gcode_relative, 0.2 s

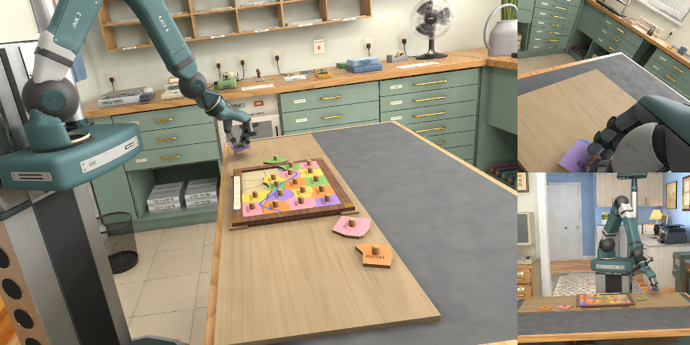R 330 385 55, -13 19 -97, 82 57 0, 4, tips 15 37 125, 24 56 126, 7 56 126. Camera 814 -698 377, -35 87 -34, 94 33 -12

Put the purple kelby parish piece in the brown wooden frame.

G91 G1 X23.2 Y-24.1 Z19.3 A-1.7 B-1.4 C-1.4 S0.0
